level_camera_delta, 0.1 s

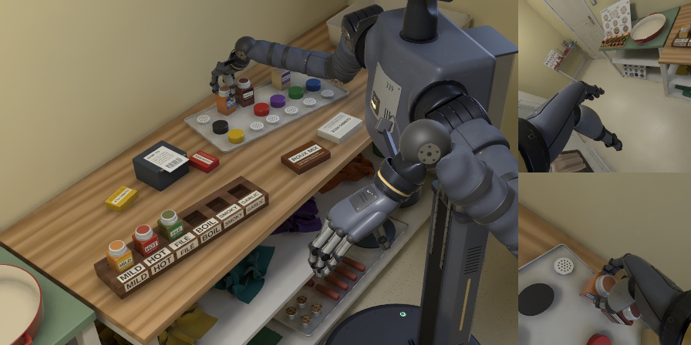R -189 1167 1948, 0 100 0, -74 0 67, 42, tips 15 18 124, 24 75 125, 6 75 125, -10 40 62, -21 39 56. L 96 775 786, 0 100 0, 96 0 27, 96, tips 15 12 123, 21 -106 124, 4 -106 125, -13 -107 122, -28 -104 102. Base. Camera 1238, -4 61 79, 100 6 0

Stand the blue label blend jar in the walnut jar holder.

R499490492500500500485t502529493i499485497m500485496r500500497l501500499 L500500500 B500500500
